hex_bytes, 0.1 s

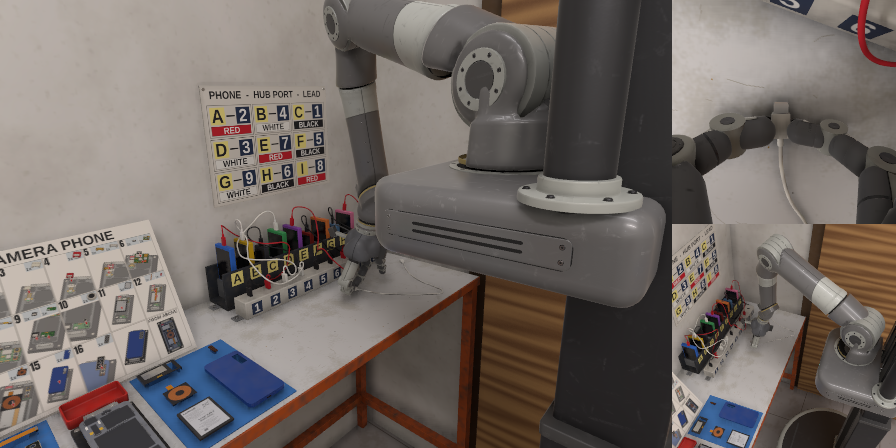R 26 473 1035, -22 96 16, 49 -3 87, 9, tips 0 -19 158, 30 126 155, 0 13 160, -30 126 156. Base. Camera 1267, -1 27 96, 100 4 0

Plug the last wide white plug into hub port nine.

81D8037A2800800800FFF800800800800800800800800800800800800800800800
